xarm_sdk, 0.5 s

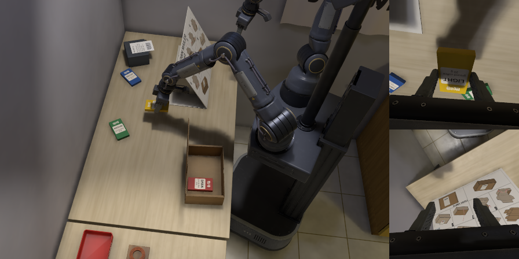R 399 -200 318, 13 0 -99, 0 100 0, 70. L 592 203 105, 28 8 -96, -41 91 -5, 57. Base. Camera -21 1143 1485, 24 -53 -81, -88 -48 6
right.set_servo_cartesian([398.7, -199.8, 317.5, 180.0, 7.7, -179.9])
right.set_gripper_position(537)
left.set_servo_cartesian([591.6, 202.9, 105.1, -177.2, 16.8, -155.2])
left.set_gripper_position(439)
base.move(0.0, 0.0, 0.0)

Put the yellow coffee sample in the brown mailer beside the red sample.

right.set_servo_cartesian([398.7, -199.7, 317.9, 180.0, 7.8, -179.9])
left.set_servo_cartesian([469.5, 177.4, 122.0, -179.4, 11.3, -153.6])
left.set_gripper_position(415)
base.move(0.1, 0.1, 0.0)
